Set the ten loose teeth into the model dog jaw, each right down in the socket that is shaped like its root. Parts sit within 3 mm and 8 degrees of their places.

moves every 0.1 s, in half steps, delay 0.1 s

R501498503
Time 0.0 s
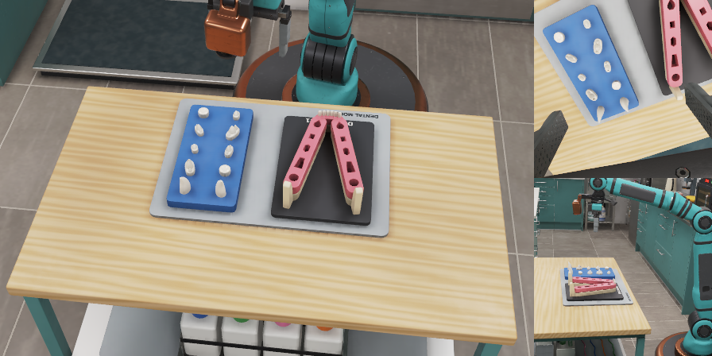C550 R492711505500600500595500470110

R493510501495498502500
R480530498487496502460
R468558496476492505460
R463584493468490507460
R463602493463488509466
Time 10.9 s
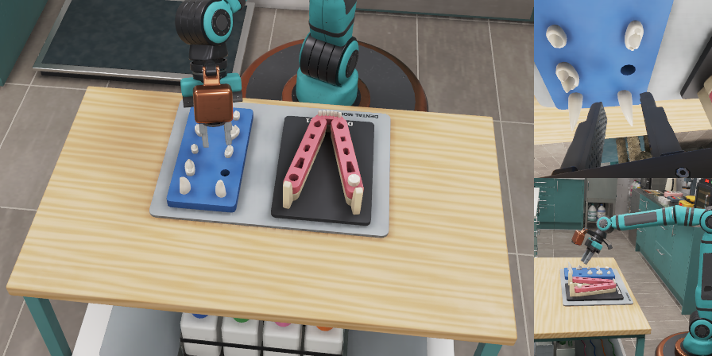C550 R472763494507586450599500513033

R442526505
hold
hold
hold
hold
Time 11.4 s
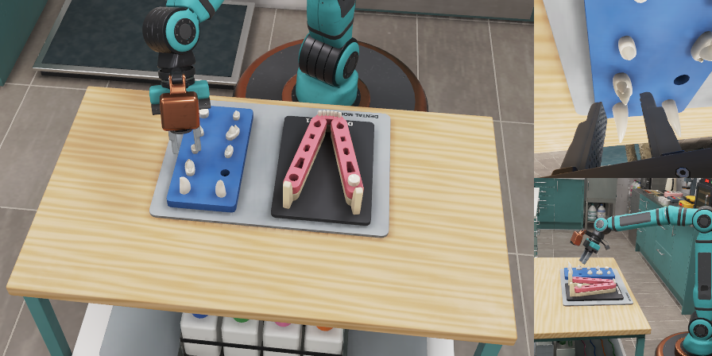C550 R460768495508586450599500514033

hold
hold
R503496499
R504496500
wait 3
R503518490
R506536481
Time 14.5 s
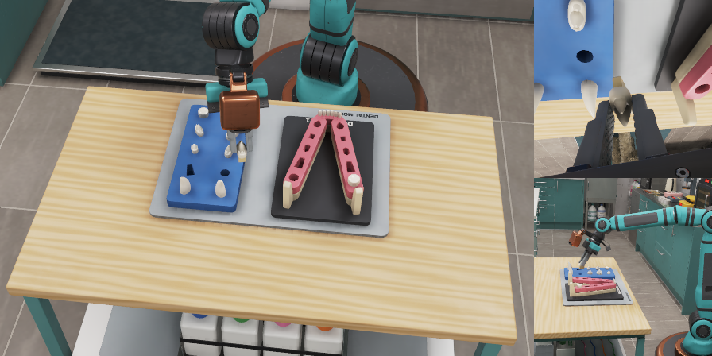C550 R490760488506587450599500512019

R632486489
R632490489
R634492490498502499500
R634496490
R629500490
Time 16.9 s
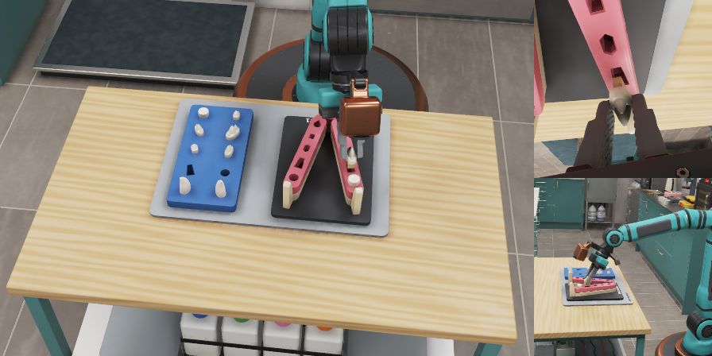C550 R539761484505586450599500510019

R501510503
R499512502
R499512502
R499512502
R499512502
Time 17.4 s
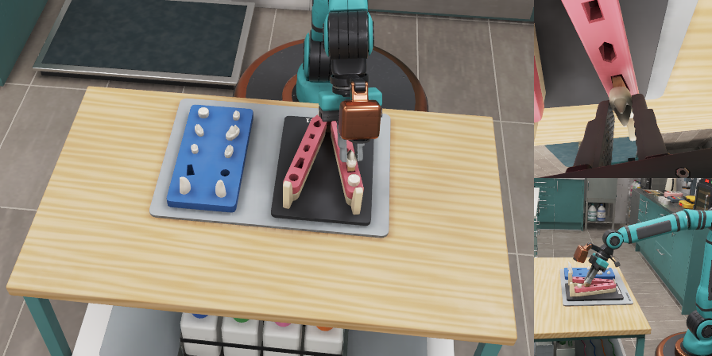C550 R539763484505586450600500509019

R499514502
R499514502
R501512503
R501508503
hold
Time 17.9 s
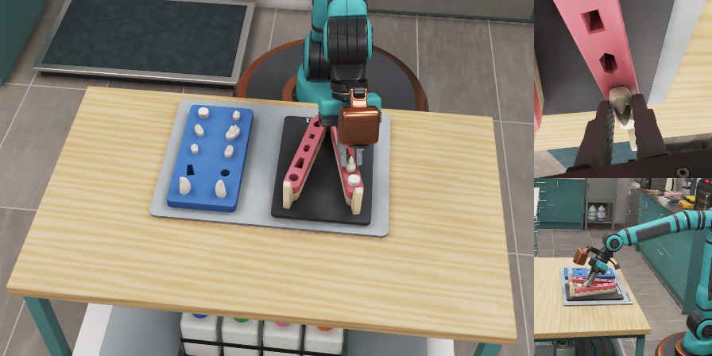C550 R539766484505586450600500509019

hold
R499498502501500498511
hold
hold
hold
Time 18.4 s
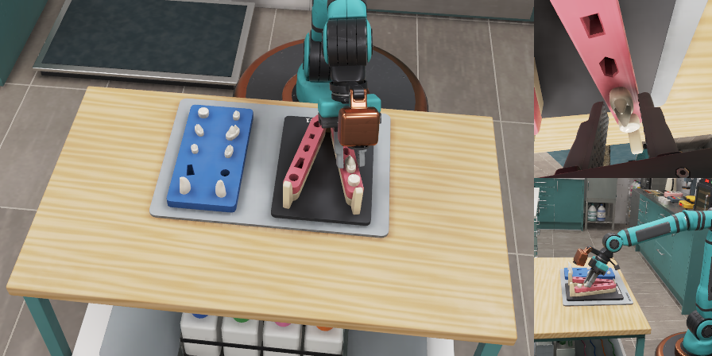C550 R539767484505587450600500509030

hold
hold
R499482511
R495466522
R476444544499496502500
R452436560500494500500
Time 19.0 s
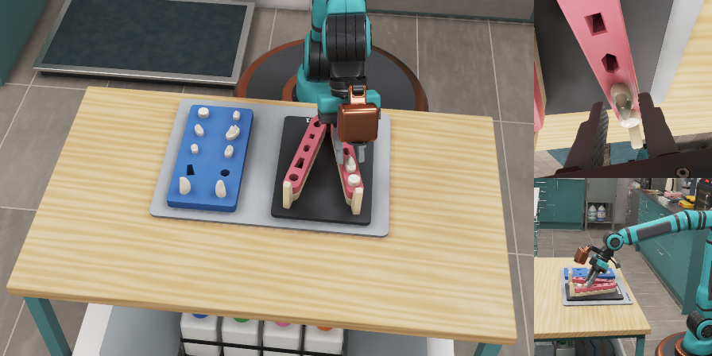C550 R538764485505587450600499509030

R422442571500490500500
R397458573500486500500
R380476571502482501500
R373490567502482501500
R368500564502480501500
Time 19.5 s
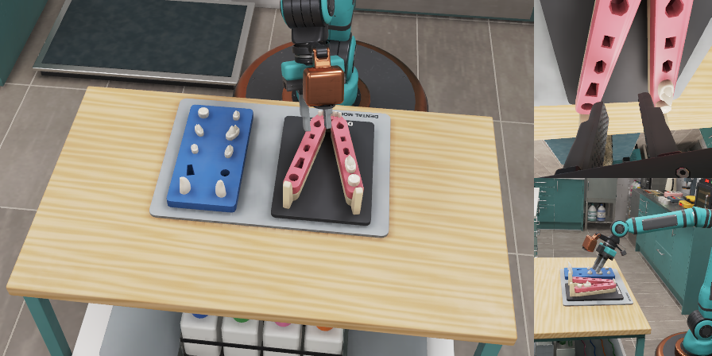C550 R521755499509587451598500518030

R367506561502480501500
R366512560502480501500
R367516558502482501500
R366520556503482504500
R365524553503482504500
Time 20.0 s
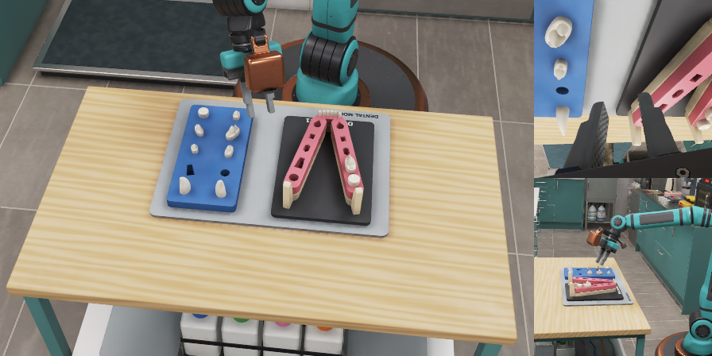C550 R497757509516587453595499531030

R367530549503480502500
R369538546502480501500
R385542537502482501500
R407544526502486501500
R443532516
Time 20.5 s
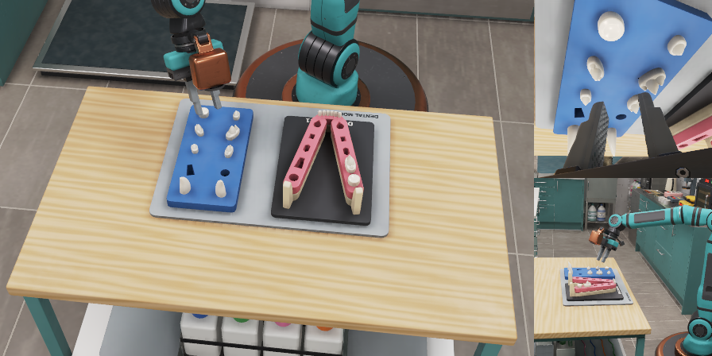C550 R468764519521587457590500544030

R471518507502496501500
hold
R499500502
hold
hold
hold
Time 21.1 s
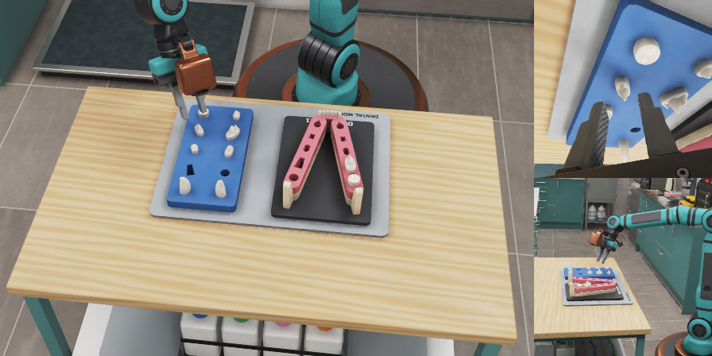C550 R462768521522588458588500547030

hold
R504498500
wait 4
R507518492
R512536482
R514546478
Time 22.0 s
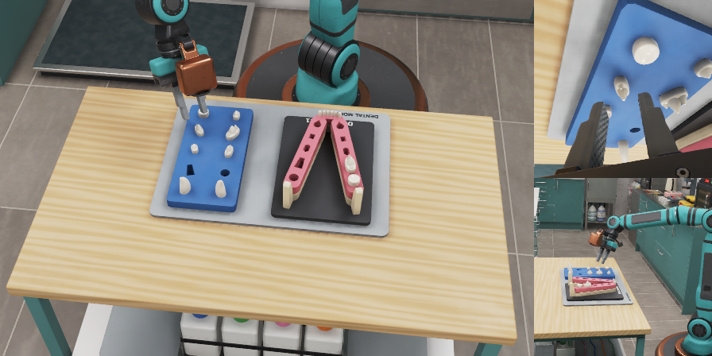C550 R463768520522588458589500547030

R513540480
R510524490
hold
R503502499
R502498501499500502480
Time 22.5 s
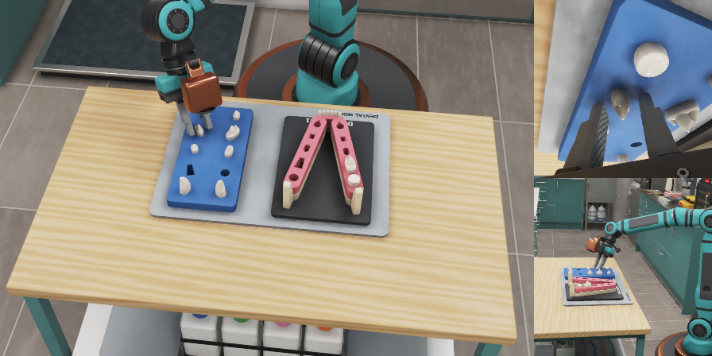C550 R465776517522588458588500547030

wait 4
R502498501500500500495
hold
hold
R502468501
R505440498500502500500
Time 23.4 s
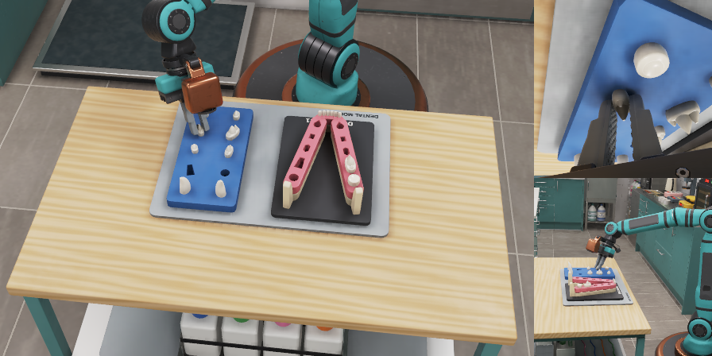C550 R465776517522588458588500547014

R529420493500504500500
R557422484500508500500
R588436474500512500500
R610452467500516500500
R621466464498518499500
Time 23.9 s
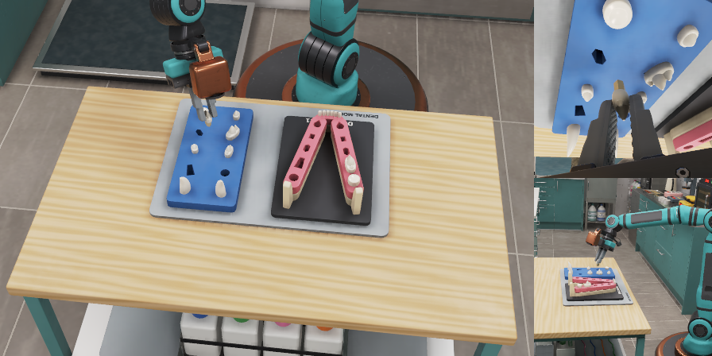C550 R472763514520588457590500543014

R624474462498518499500
R626480463498518499500
R626482463498518499500
R626486463498518499500
R626488463498518499500
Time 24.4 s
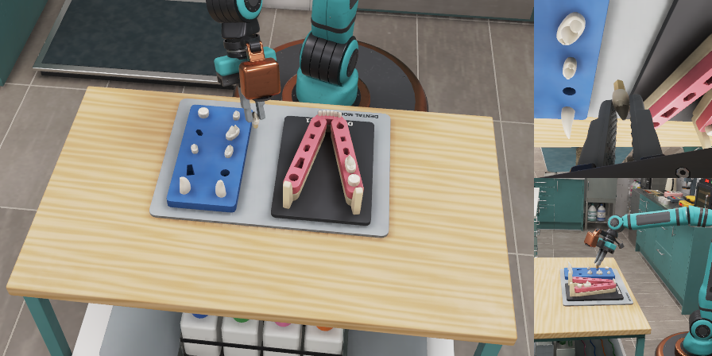C550 R496758507514588455595500531014

R627494461500518500500
R627498461500520500500
R626502463498520499500
R622506465498518499500
R607514468498514499500
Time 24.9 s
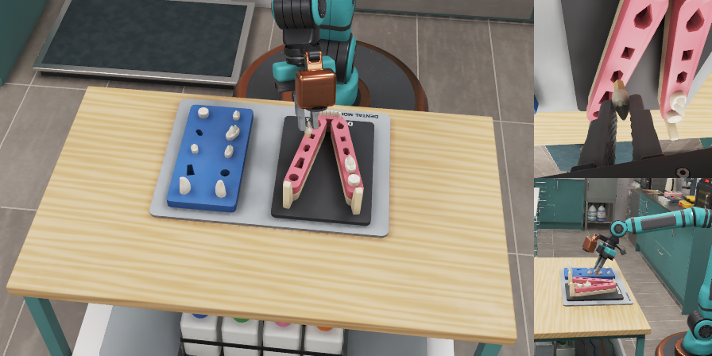C550 R522757499508588454598501518014

R587522475499512497500
R554520485
hold
hold
R502498501500500500500
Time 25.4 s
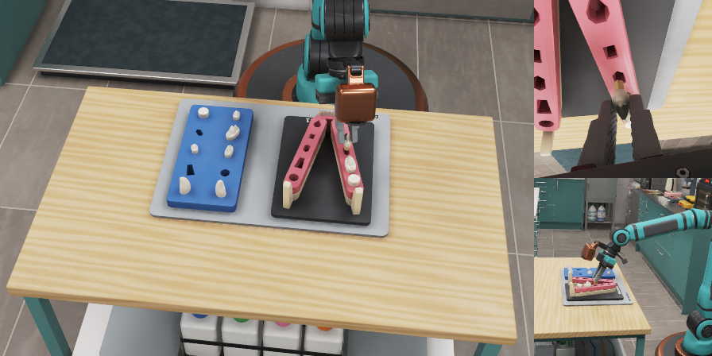C550 R538761494505588453600500510014

hold
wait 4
R498496503
hold
hold
hold
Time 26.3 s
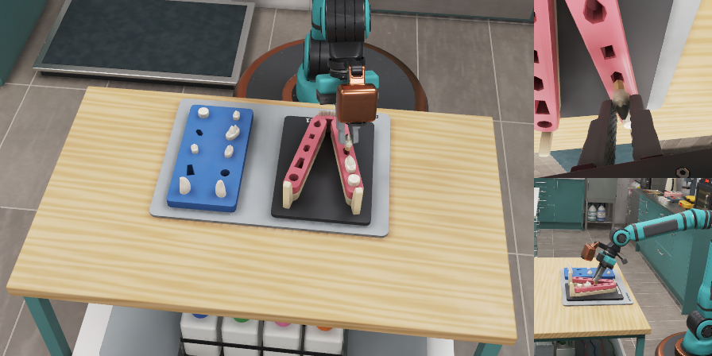C550 R538761494505588453600500510014

R499498502
R499502502
R499506502
R499510502
R499512502
R499514502
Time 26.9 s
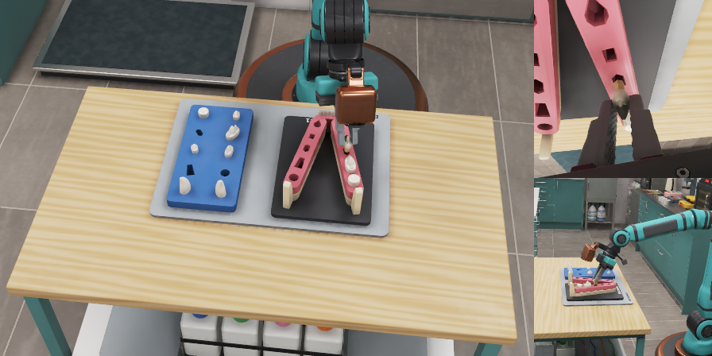C550 R538762494505588453600500510014

R499514502
R501514503
R500512504
R501512503
R499512502
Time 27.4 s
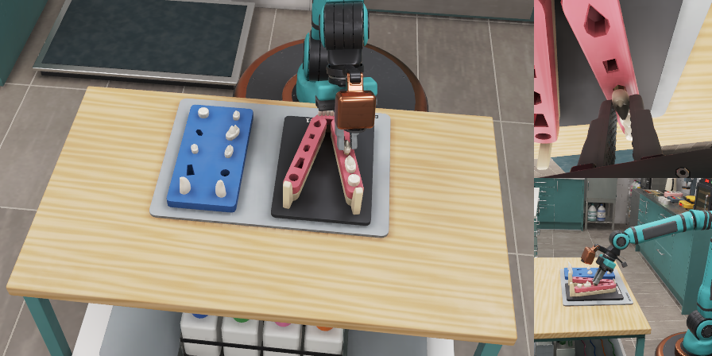C550 R538766494505588453600500510014

hold
R499504502
hold
hold
R501498503500500500511
hold
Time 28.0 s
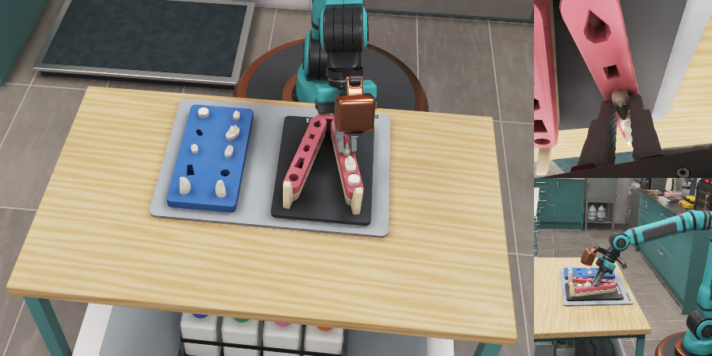C550 R538767494505588453600500510014

hold
R499496502
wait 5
R499482511
R495466520
R476444535
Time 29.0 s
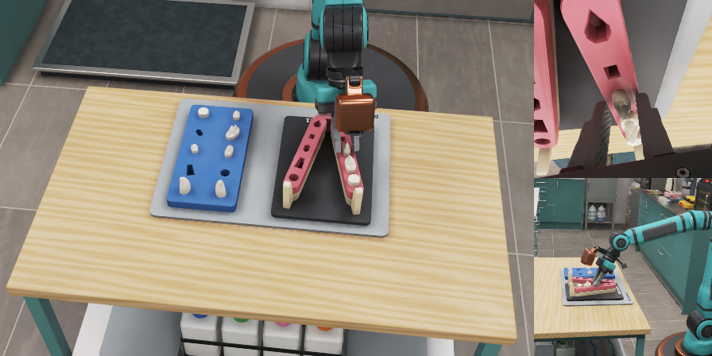C550 R538767494505588453600500510025

R452434544500498500503
R419442546
R395458544500496500500
R377478539500494500500
R370490533499494502500
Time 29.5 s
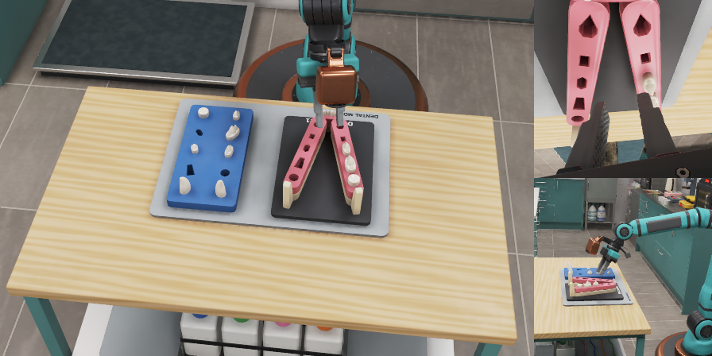C550 R527756501506588453599500511028

R366500526499494502500
R366506523499494502500
R366512519500494500500
R365518516500494500500
R366522514
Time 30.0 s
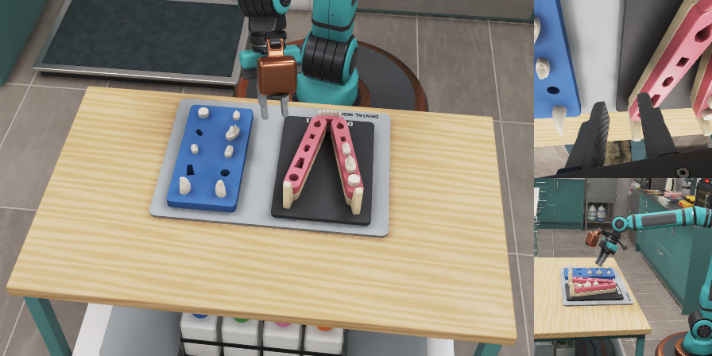C550 R500756507508588452599500516028

R366526514501496503500
R368530511501494503500
R373534507
R390540500500494500500
R412542497
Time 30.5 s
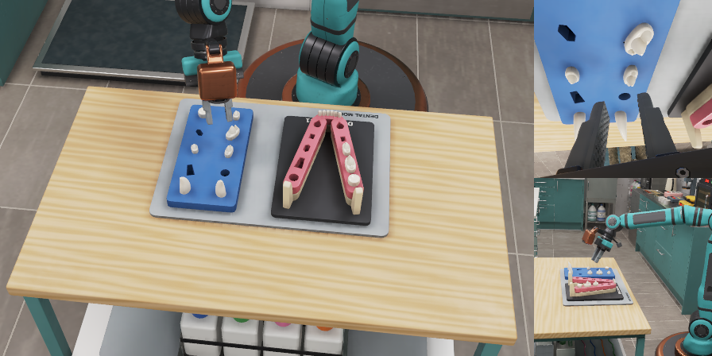C550 R473762508509588453598500520028

R446530498
hold
hold
hold
hold
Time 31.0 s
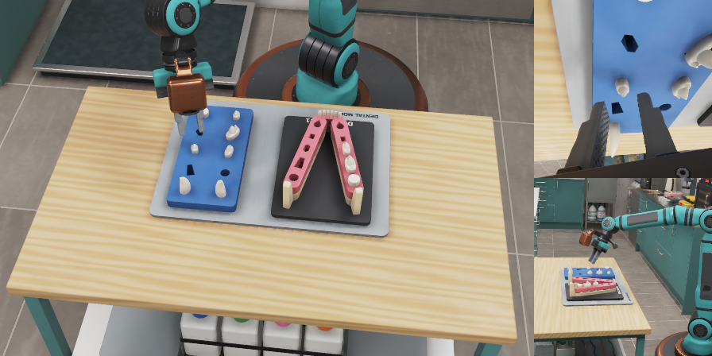C550 R462768508511588453598500521028

hold
R502498501
R503498499
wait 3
R502498501
hold
hold
R505518491
R508536482
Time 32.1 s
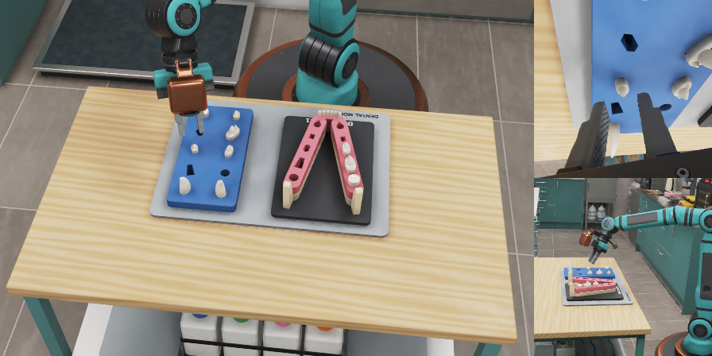C550 R462768508510588453598500521028

R508546477
R507540479
R504524489
hold
hold
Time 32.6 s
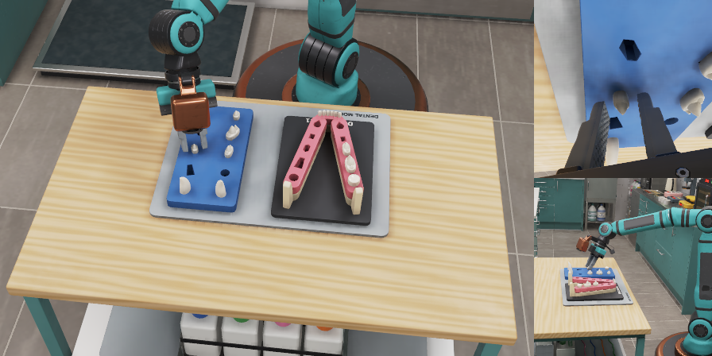C550 R463775504510588453598500521028

R502498501500500500481
hold
R502498501
hold
hold
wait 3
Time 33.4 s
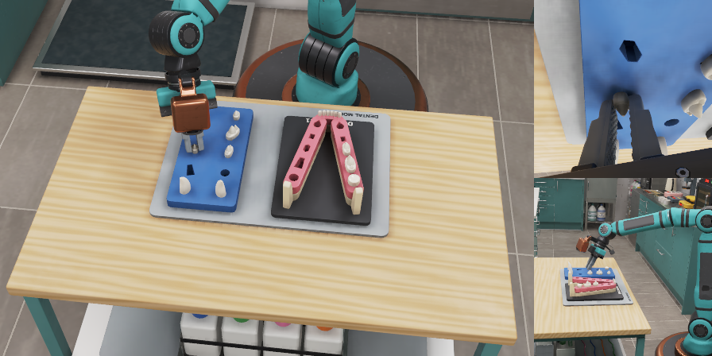C550 R463776504510588453598500521013

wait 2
R502468501
R509442500
R537424500
R573430500499502502500
R608442499499504502500
R629456499500506500500
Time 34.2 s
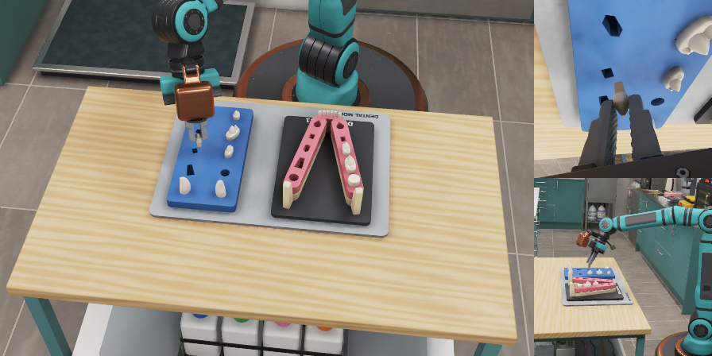C550 R467766503510588453598500521013

R641466498500506500500
R643474498500506500500
R645480499500506500500
R645482499498506499500
R645486499499506497500
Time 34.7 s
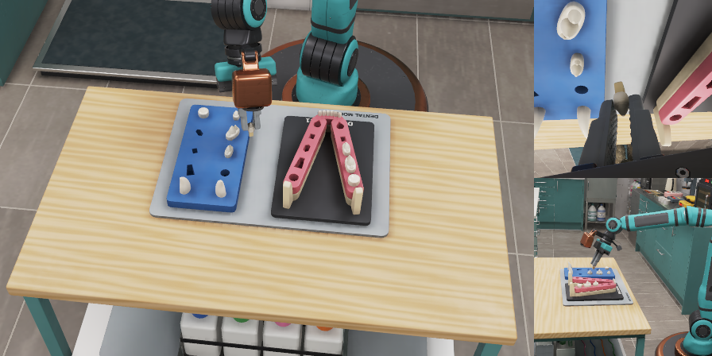C550 R491760503507588453599501517013

R647488500499506497500
R645494499499506497500
R642500499500506500500
R626510500500506500500
R604518499
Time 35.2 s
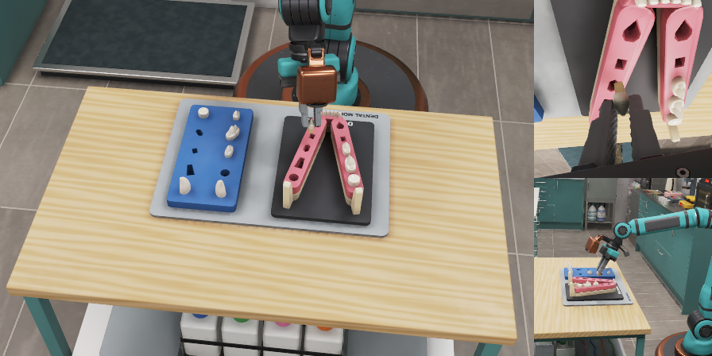C550 R524758502505588453599501512013

R566516500
R534510501
hold
hold
R501498503
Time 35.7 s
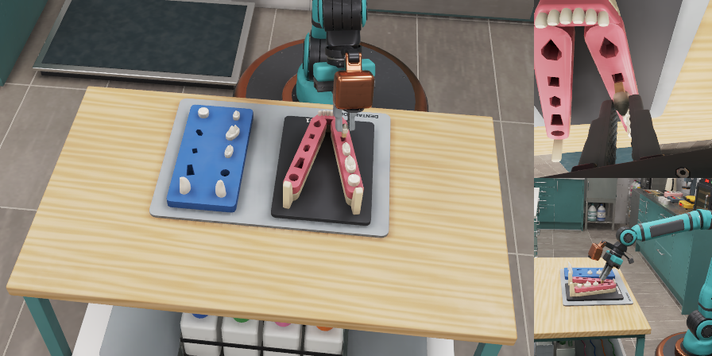C550 R537761502504588452599501510013

hold
hold
hold
R498498503
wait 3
R499498502500502500500
R499502502
R499506502499502497500
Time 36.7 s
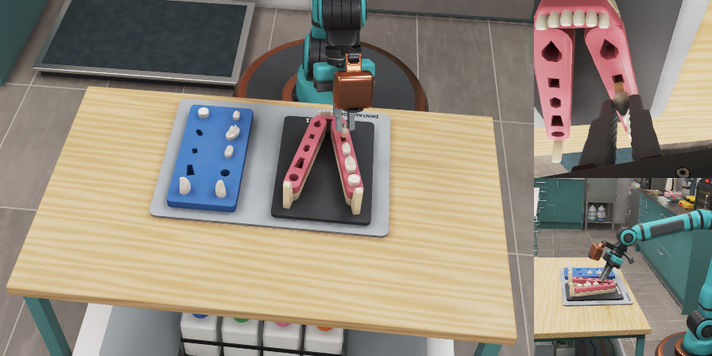C550 R537761502504588453599500510013

R499510502
R499512502
R499512502500500500500
R499512502
R501512503
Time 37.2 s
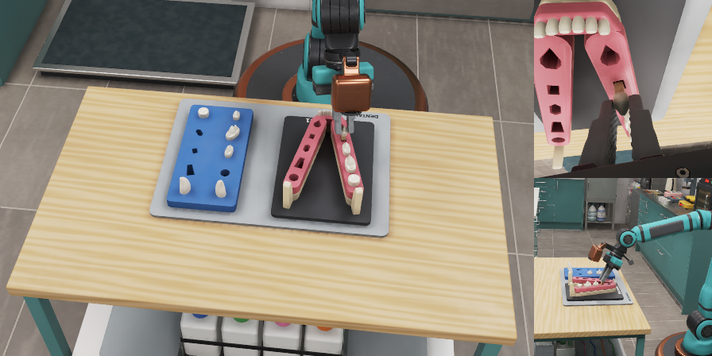C550 R537763502505588452600499509013

R499514502
R501514503
R499512502
R501508503
hold
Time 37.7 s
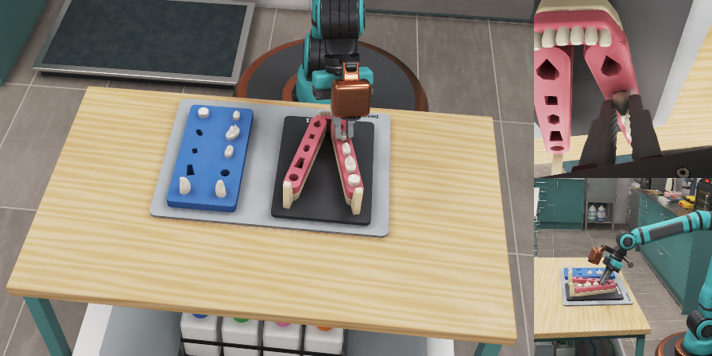C550 R537766502505588452600500509013

hold
R499498502500500500511
hold
hold
hold
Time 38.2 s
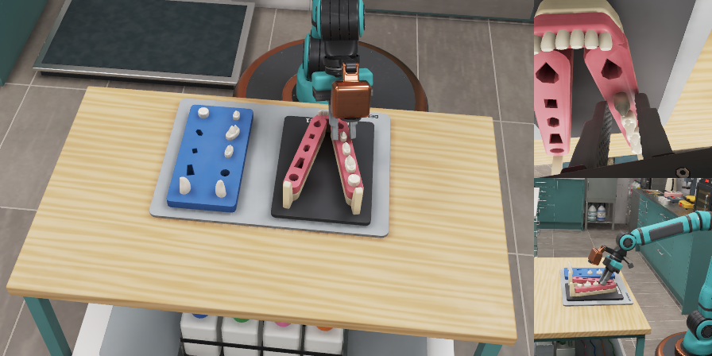C550 R537767502505588452600500509024

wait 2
R500482512
R496464519
R475440525500496500500
R449428522500492500508
R414436507500488500500
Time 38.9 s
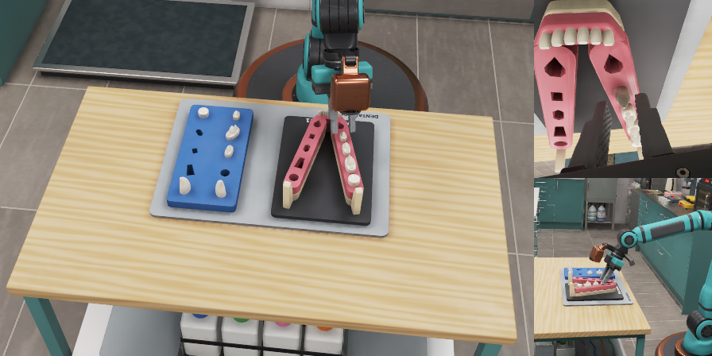C550 R536763504505588452600500510024

R389454489500484500500
R374476471500482500500
R370490462500482500500
R370498455499482502500
R371506453499482502500
